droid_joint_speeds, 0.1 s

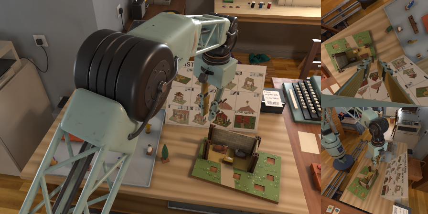R joints 20 47 63 0 70 17, 930 -336 202, 0 0 -100, 60 80 -1, 24. Torso joints 17. Base. Camera 185 -286 888, 73 13 -67, 16 -99 -2

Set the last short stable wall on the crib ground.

[-0.25, 0.05, -0.08, -0.01, 0.05, 0.96, 0.86, 0.000, 0.000, 0.000, 0.00]
